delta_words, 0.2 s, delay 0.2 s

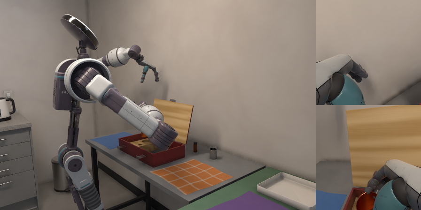R -104 504 1854, -34 82 46, 83 4 55, 50, tips 22 22 153, 30 92 154, 6 93 155. L -68 186 2107, 0 100 0, -81 0 -58, 119, tips 22 14 152, 30 -130 154, 6 -130 154. Base. Camera 1493, 0 18 98, 100 3 0

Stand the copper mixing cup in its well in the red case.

R left 4 down 21 away 21 tipaway 8 cw 15 tipleft 2 close 15t502526495i499484497m500490497 L right 0 B500500500
